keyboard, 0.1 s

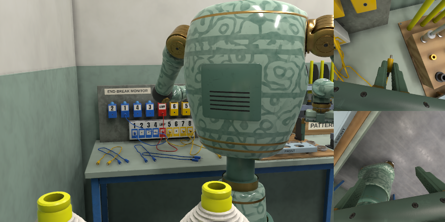R 634 337 1250, 0 100 0, 89 0 -45, 110. L 271 314 1625, 19 87 46, 92 0 -39, 11. Base. Camera 470, 0 17 99, 100 1 0

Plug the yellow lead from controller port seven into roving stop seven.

L> a4 r6 w13 q7 x11
